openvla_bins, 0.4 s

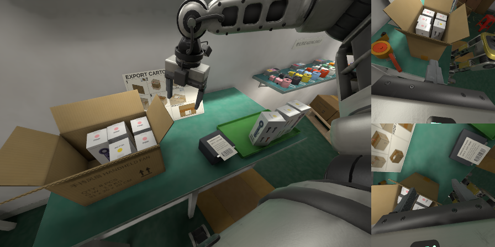R -8 -79 409, -12 65 75, 90 39 -20, 90. L -522 113 239, 72 14 68, 48 61 -63, 0. Base. Head -26 44. Camera 523, 0 -72 -69

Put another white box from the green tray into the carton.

199 127 152 147 122 102 208 128 128 128 128 128 128 0 128 128 128 128 128
